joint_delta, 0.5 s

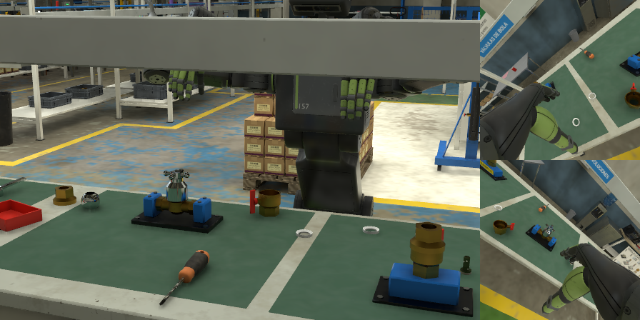R joints 100 69 -61 120 -97 98 -131, 412 -286 1151, 0 0 -100, 100 0 0, 96, tips 15 -12 123, 21 106 124, 4 106 125, -13 107 122, -28 104 102. L joints 108 37 -81 89 75 -87 51, 562 167 1152, 0 0 -100, -100 0 0, 96, tips 15 12 123, 21 -106 124, 4 -106 125, -13 -107 122, -28 -104 102. Torso joints 399. Base. Camera 2061 381 1410, -92 -30 -24, -31 95 0

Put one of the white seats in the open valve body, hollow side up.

R502500501503502502503500 L501503501505500499502500 B594453499
